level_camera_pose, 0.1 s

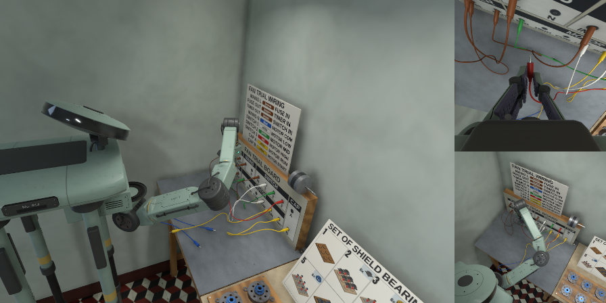R 69 676 1113, 9 99 9, 68 1 -74, 11. Base. Camera 867, 3 46 89, 100 -7 0
R517669528509599509568501426011 B500500500

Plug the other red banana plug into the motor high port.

R527671532512599507547500412001
